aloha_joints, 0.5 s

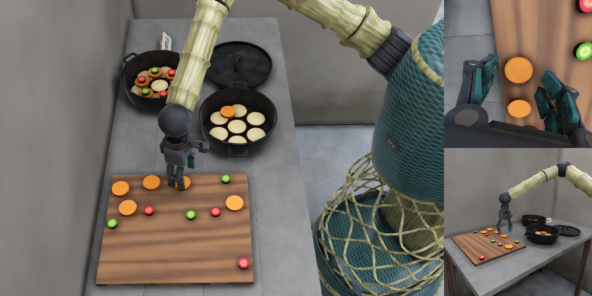R joints 126 35 40 101 -63 -61 89, 761 -219 871, -1 0 -100, 68 73 -1, 69. Torso joints 538. Base. Camera 993 575 1993, -26 -57 -78, -91 42 0
[2.204, 0.612, 0.693, 1.766, -1.097, -1.066, 1.552, 0.62, 0.538, 0.000, 0.000, 0.000]

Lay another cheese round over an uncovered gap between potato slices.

[2.196, 0.615, 0.700, 1.765, -1.104, -1.068, 1.528, 0.62, 0.539, 0.000, 0.000, 0.000]
